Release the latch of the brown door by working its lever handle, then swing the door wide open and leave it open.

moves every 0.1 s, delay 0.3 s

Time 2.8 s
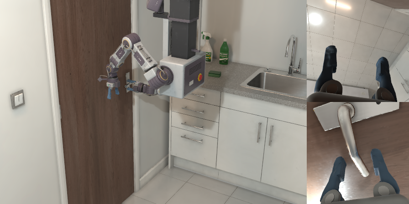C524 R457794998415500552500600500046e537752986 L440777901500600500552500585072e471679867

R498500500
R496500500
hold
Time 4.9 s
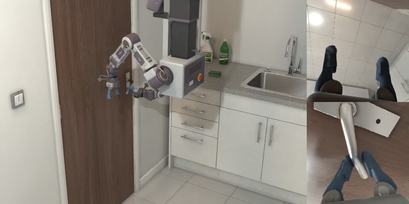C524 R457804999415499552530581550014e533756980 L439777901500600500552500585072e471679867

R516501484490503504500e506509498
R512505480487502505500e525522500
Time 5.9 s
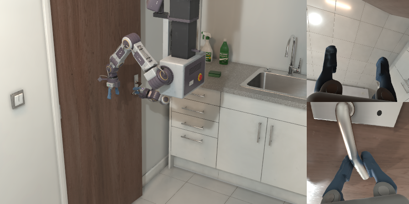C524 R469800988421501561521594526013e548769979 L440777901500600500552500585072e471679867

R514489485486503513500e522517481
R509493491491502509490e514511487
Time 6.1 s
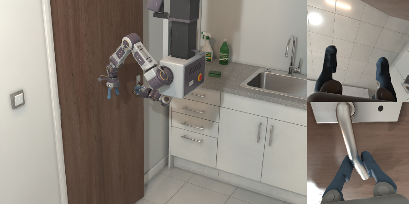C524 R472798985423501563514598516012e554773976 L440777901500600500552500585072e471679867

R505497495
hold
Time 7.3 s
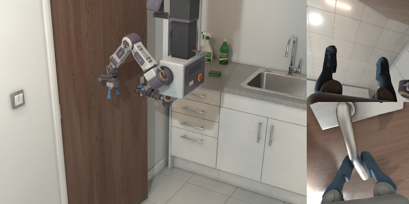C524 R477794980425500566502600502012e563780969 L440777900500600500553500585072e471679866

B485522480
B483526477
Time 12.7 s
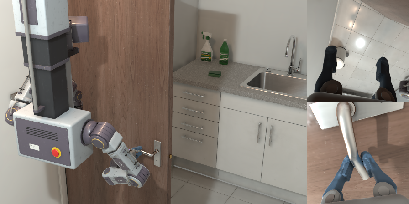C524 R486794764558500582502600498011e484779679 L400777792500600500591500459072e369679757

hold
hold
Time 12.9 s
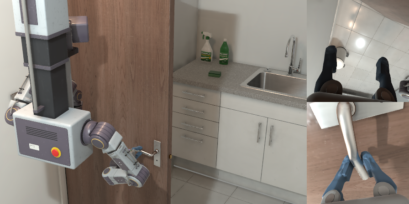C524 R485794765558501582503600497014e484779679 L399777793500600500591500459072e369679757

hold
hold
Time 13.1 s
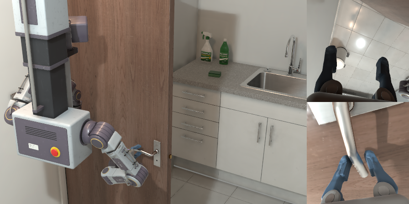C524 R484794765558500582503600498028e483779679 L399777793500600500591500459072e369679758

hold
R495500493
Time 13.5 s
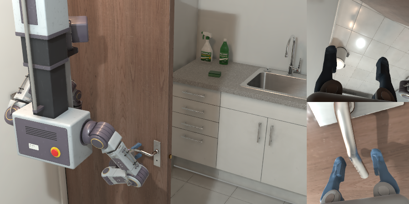C524 R485794765558500582502600498046e484779679 L399777793500600500591500459072e369679757

R470501458
R468500454
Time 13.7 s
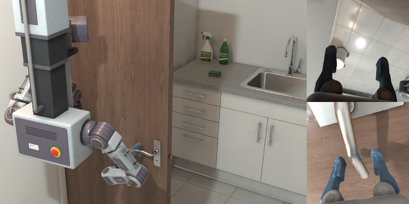C524 R484794765558500582502600498046e483780679 L399777793500600500591500459072e369679757

R469500454e468509451
R477499465e475505462
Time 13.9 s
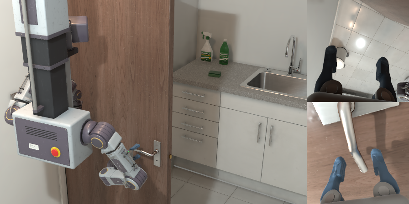C524 R481794761558501582502600498046e481781674 L399777793500600500591500459072e369679757

Re484502476
R495499491
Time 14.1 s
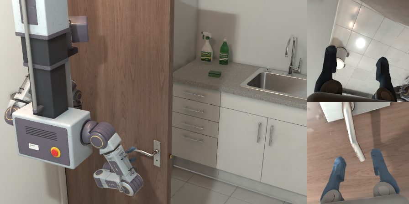C524 R476794753558501582502600498046e476784667 L399777793500600500591500459072e369679758

hold
hold
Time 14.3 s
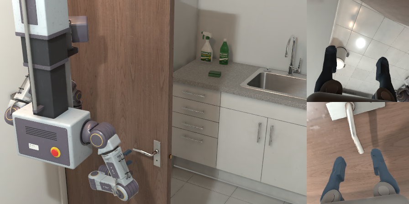C524 R472794747558501582502600498046e472785660 L399777793500600500591500459072e369679758

hold
hold
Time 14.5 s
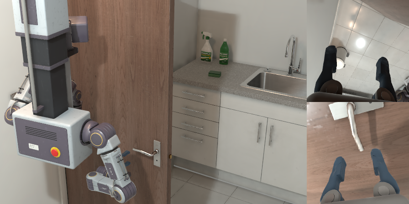C524 R470794745558501582502600498046e470785657 L399777793500600500591500459072e369679758

hold
hold
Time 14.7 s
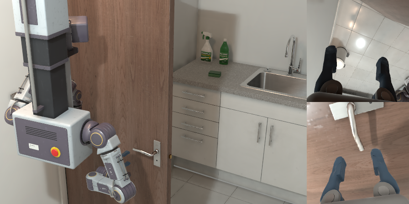C524 R470794744558500582502600498046e470785657 L399777793500600500591500459072e369679758

hold
hold
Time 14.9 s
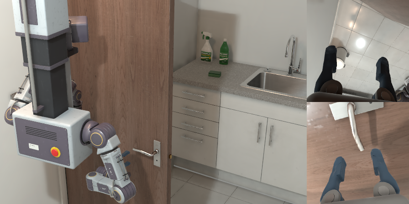C524 R470794744558500582502600498046e470785657 L399777793500600500591500459072e369679757

hold
hold
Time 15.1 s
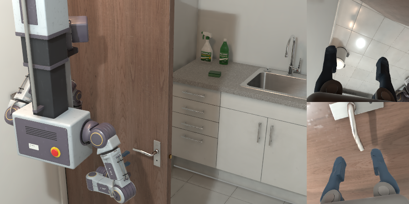C524 R470794744558500582502600498046e470785657 L399777793500600500591500459072e369679757

hold
hold
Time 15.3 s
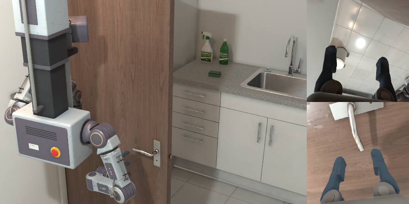C524 R470794744558500582502600498046e470785657 L399777793500600500591500459072e369679757

hold
hold
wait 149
done
